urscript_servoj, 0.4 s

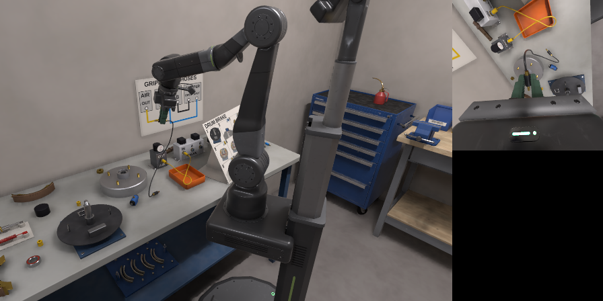R joints 2 5 101 -4 56 137, 445 -89 1183, 30 -7 -95, -64 72 -25, 13. Torso joints 527. Base. Camera -117 801 1568, 28 -85 -45, -94 -33 4
servoj([0.0270, 0.0850, 1.7675, -0.0713, 0.9830, 2.3966])
rq_move(226)
set_torso([0.527])
set_base([0.000, 0.000, 0.0000])

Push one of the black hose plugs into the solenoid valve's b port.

servoj([0.2924, 0.2374, 1.8158, -0.0708, 0.7787, 2.5501])
rq_move(254)
